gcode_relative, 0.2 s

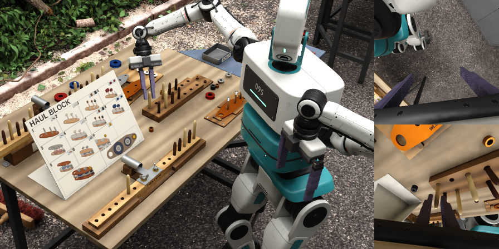R 320 -517 91, 7 56 -83, -99 11 0, 22. L 204 312 322, 0 0 -100, 0 100 0, 128. Base. Camera 943 1140 1319, -34 -71 -61, -91 40 5

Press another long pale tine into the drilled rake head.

T1 G91 G1 X0.0 Y0.1 Z-0.5 A0.0 B0.0 C0.0 S0.0
